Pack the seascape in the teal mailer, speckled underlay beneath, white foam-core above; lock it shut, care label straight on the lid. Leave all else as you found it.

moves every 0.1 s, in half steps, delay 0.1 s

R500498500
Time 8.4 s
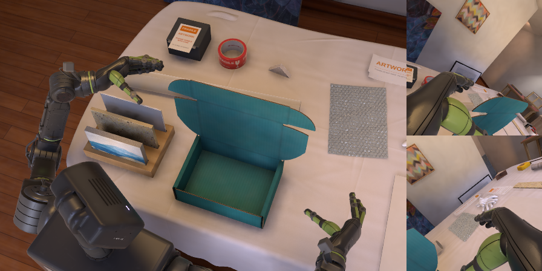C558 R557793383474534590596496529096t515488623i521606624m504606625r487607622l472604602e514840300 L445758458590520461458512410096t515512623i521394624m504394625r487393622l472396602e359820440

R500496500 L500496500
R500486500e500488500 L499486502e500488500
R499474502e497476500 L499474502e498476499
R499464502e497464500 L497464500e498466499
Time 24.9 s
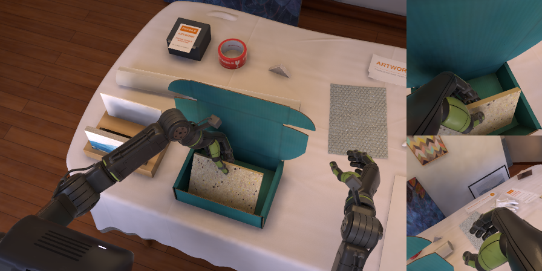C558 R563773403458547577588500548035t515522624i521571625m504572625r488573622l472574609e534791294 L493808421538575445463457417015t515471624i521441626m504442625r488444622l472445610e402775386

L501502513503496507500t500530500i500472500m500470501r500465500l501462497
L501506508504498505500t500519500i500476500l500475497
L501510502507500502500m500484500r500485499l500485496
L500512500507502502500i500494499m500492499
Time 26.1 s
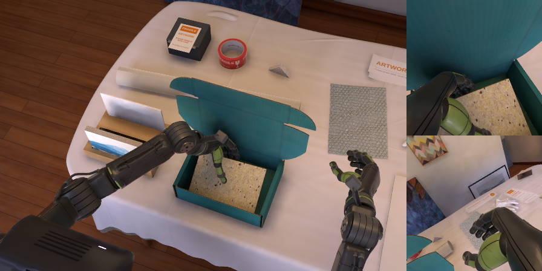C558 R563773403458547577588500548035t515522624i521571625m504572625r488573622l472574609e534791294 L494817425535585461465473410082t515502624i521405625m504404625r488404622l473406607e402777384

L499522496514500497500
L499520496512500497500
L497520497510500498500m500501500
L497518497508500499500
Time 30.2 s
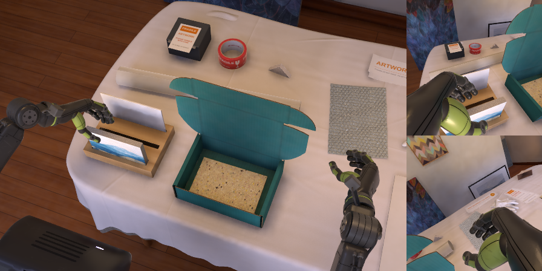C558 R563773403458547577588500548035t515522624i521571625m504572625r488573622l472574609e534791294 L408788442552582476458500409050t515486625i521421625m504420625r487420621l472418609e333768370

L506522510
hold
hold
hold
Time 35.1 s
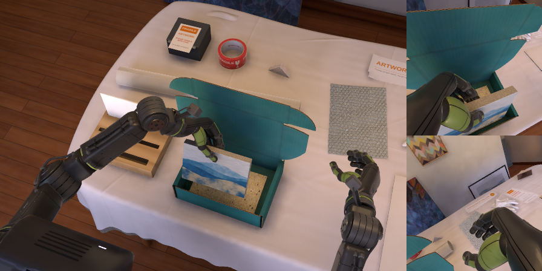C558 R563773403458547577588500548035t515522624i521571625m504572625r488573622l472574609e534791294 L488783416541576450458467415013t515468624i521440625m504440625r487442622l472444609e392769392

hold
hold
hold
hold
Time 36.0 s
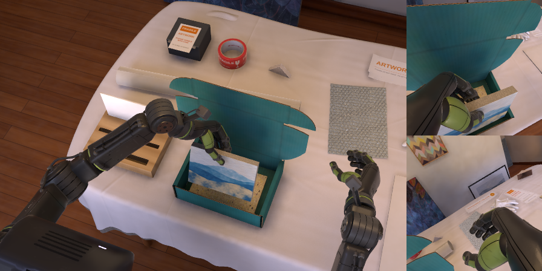C558 R563773403458547577588500548035t515522624i521571625m504572625r488573622l472574609e534791294 L491783415541576449458466416013t515468624i521440625m504440625r488442622l473444610e395769391

hold
L498520501496500501500
L500544504493500503500
L501558508490502502500
L500560511490502502500
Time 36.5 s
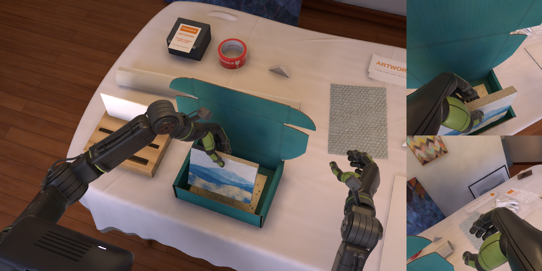C558 R563773403458547577588500548035t515522624i521571625m504572625r488573622l472574609e534791294 L491788415540575447458463417013t515468624i521440625m505440625r488442622l473444610e396770390

L498556507490502502500m500503499l500501499
L500544504492502501500
L498532501494500502500
L498526501496500501500
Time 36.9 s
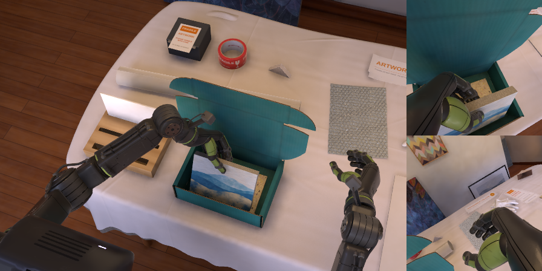C558 R563773403458547577588500548035t515522624i521571625m504572625r488573622l472574609e534791294 L492800417538571441457456421013t515468624i521440625m504440625r488442622l472444609e398773388

L497524499496500501500
L497520499496500501500
L497510499
hold
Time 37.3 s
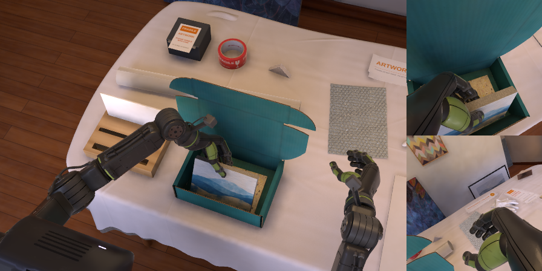C558 R563773403458547577588500548035t515522624i521571625m504572625r488573622l472574609e534791294 L492806417537570438458453422013t515468624i521440625m504440625r488442622l472444609e399774387

hold
hold
L500498504503498501500t499491498i500504499m500501500r500502499
L499500509505496502500t500499500i500501500m500501500r500501500l500499500
L502500510506496504500t500502500i500498500m500498500r500498500l500498500
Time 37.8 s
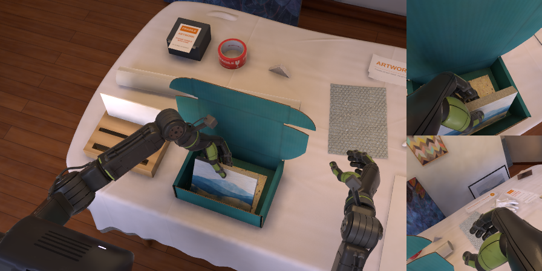C558 R563773403458547577588500548035t515522624i521571625m504572625r488573622l472574609e534791294 L492807417537570439459454422013t515468624i521440625m504440625r488442622l472444609e399774387

L502500510507498506500t500504500i500496500m500496500r500495500l500497500
L502500510506498504500t500510499i500489499m500490499r500488500l500486500
L501500513506496504500t500521499i500477499m500483500r500476500l501479501
L500502511506496504500t500529500i500471500m500471500r500469500l500469499
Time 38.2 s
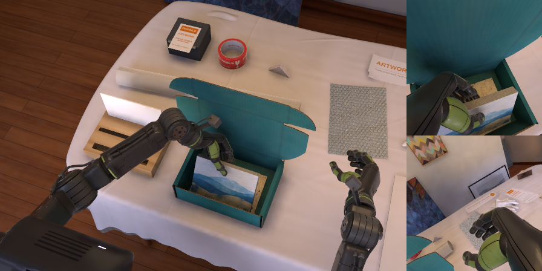C558 R563773403458547577588500548035t515522624i521571625m504572625r488573622l472574609e534791294 L493808420536574443462456419023t515473624i521434625m504436625r488437622l472439609e401773387

L501502508506496504500t500522500i500474499l500476498
L501504504506498504500i500487500m500482500r500486499l498483496
L501506502507500502500i500497500l500492497
L498510501509502501500m500496500r500498500l501497499
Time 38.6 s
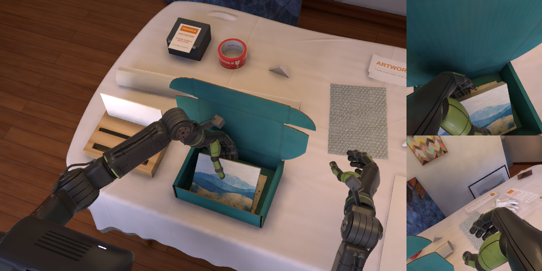C558 R563773403458547577588500548035t515522624i521571625m504572625r488573622l472574609e534791294 L493809422535577447465458416081t515501624i521403625m504406625r488406622l472407608e402772388

L497510499507502502500m500500499
L499510498507502502500m500501500
L499512498507502502500m500502500
L499512498507502502500
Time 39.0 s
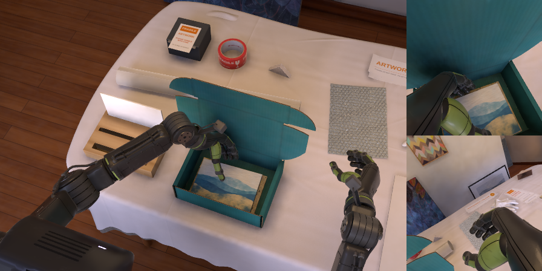C558 R563773403458547577588500548035t515522624i521571625m504572625r488573622l472574609e534791294 L493812423533581451464462414083t515502624i521404625m504404625r488404622l473404606e402773387

L499514498506500500500
L499514496506500500500
L497516497504500500500
L497514499504502500500
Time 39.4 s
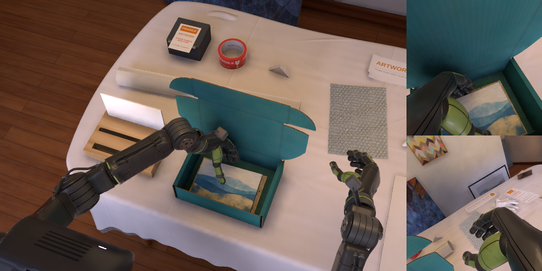C558 R563773403458547577588500548035t515522624i521571625m504572625r488573622l472574609e534791294 L494815422532583455464466413082t515502624i521404625m504405625r488404622l473404606e402774386

L497516499506502500500
L497514497506500500500
L496514495508500499500
L497514493508500499500e490506497
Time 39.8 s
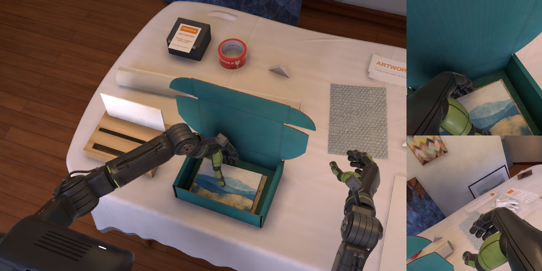C558 R563773403458547577588500548035t515522624i521571625m504572625r488573622l472574609e534791294 L493819422532585458463470412082t515502624i521404625m504405625r488404622l473404606e401776385

L496514495508500499500
L497514497507500497500
L497518497506500498500
L498518501506500500500r499498500
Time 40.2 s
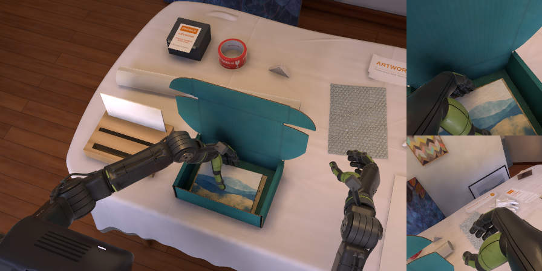C558 R563773403458547577588500548035t515522624i521571625m504572625r488573622l472574609e534791294 L493822422533587464463477410082t515502624i521404625m504405625r488406621l473404606e399778384

L500518504506500498500
L503516507505500496500r498496500
L503504507507500495500r499499500
L500498504r500501500
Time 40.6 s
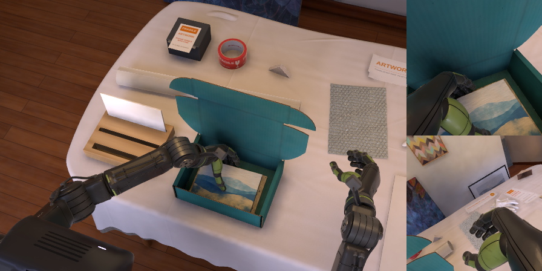C558 R563773403458547577588500548035t515522624i521571625m504572625r488573622l472574609e534791294 L494825424535588468463482409082t515502624i521404625m504405625r487404621l473404606e398779383

Lr500501500
hold
hold
L497474499t500493500i500506500m500506500r500506500l500503501
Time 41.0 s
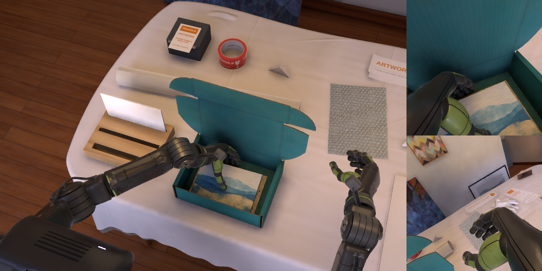C558 R563773403458547577588500548035t515522624i521571625m504572625r488573622l472574609e534791294 L494825424535589470462484409082t515502624i521404625m504405625r487404621l473404606e398780383

L497450497t500487500i500512500m500512500r500512500l500509503
L494434496t500487500i500512500m500512500r500512500
L489430494t500488500i500511500m500512500r500512500l500516501
L476422494499500496500t500489500i500512500m500512500r500512500l500513500
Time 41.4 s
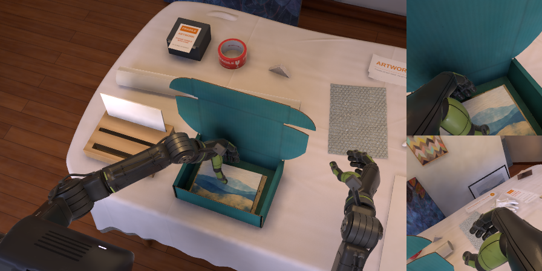C558 R563773403458547577588500548035t515522624i521571625m504572625r488573622l472574609e534791294 L494817424535589470463484409061t515491624i521415625m504415625r487415621l473411609e397778385

L462418491500500494500t500498500i500501500m500501500r500505500l500506500
L450414487499500492500t500493499i500504499m500501499r500505500l500502500e449484518
L441412487497500493500t500498500i500504500m500503500l500502500e443480518
L432416496496500491500t500497500i500505500
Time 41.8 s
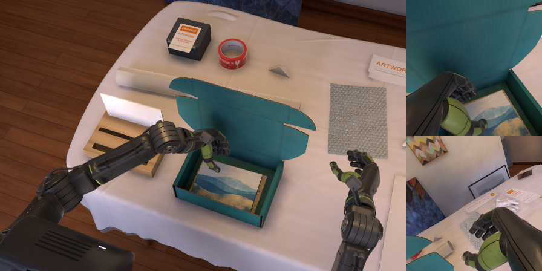C558 R563773403458547577588500548035t515522624i521571625m504572625r488573622l472574609e534791294 L487799422539587470462486408046t515483624i521422625m504422625r487424622l473422609e389775388

L426426508498500490500
L418446528501500491500t500494500i500503500m500501500
L414466544502502493500t500501500i500501500
L415484557502502495500t500495499i500504499m500502499
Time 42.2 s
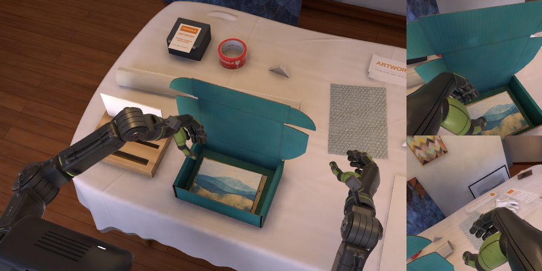C558 R563773403458547577588500548035t515522624i521571625m504572625r488573622l472574609e534791294 L472784424545584470462488408037t515479624i521427625m504427625r487426622l473425609e375771390

L416494565503502497500t499502500i500499500m500501500
L415500568505502496500
L417500567505502496500
L417500567505500496500
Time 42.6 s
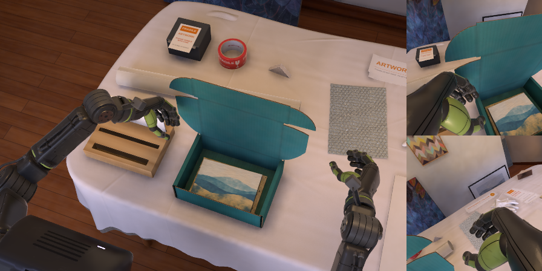C558 R563773403458547577588500548035t515522624i521571625m504572625r488573622l472574609e534791294 L454782438547583471460491409035t515478624i521428625m504428625r487426622l473425609e363769389

L417500567505500496500
L417502567505502496500
L418500566505502496500
L419500568505500496500
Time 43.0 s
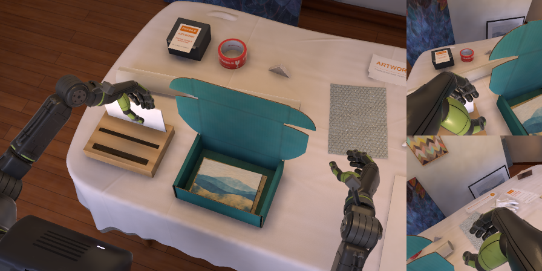C558 R563773403458547577588500548035t515522624i521571625m504572625r488573622l472574609e534791294 L436783453549583473459495409037t515479624i521427625m504428625r487426622l473425609e356766388

L422504565505500496500
L441516557
L464530551504500499500
L489538537502500499500
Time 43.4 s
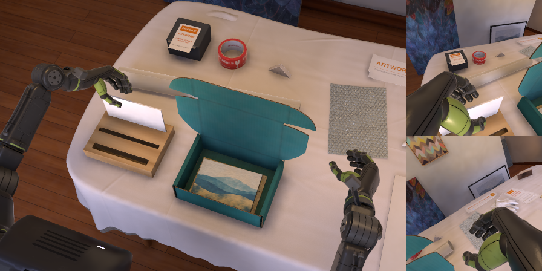C558 R563773403458547577588500548035t515522624i521571625m504572625r488573622l472574609e534791294 L420784467552582475458499409037t515479624i521427625m504428625r487426622l473425609e356763390

L504536522
L506520510
L503506501
hold
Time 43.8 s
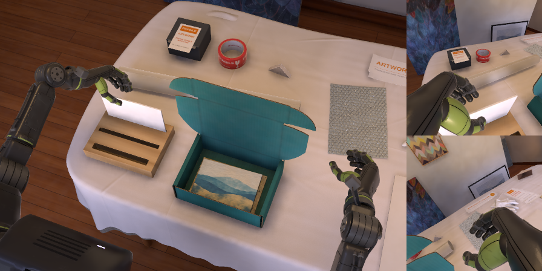C558 R563773403458547577588500548035t515522624i521571625m504572625r488573622l472574609e534791294 L419792473552582475458500409037t515479624i521427625m504428625r487426622l473425609e362763392

L499498496
L499500498t500496500i500505500m500505500r500505500l500505500
L505512496
L510524494500502500500t500496500i500505500m500505500r500505500l500505500
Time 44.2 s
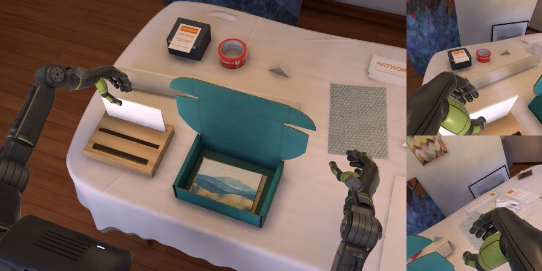C558 R563773403458547577588500548035t515522624i521571625m504572625r488573622l472574609e534791294 L419792473552582476458500409035t515479624i521428625m504429625r487427622l473426609e362763392

L510530494t500496500i500505500m500505500r500505500l500505500
L509530495i500505500m500505500r500505500l500505500
L505530496t500496500i500505500m500505500r500505500l500505500
L505524496t500496500i500505500m500505500r500505500l500505500
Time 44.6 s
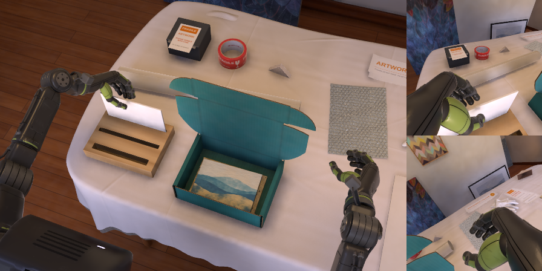C558 R563773403458547577588500548035t515522624i521571625m504572625r488573622l472574609e534791294 L421798473552582475457500410023t515474624i521435625m504436625r487434622l473433609e363765391

L503512497t500496500i500505500m500505500r500505500l500505500
Lt500496500i500505500m500505500r500505500l500505500
Lt500496500i500506500m500505500r500505500l500505500
Lt500496500i500506500m500505500r500505500l500505500
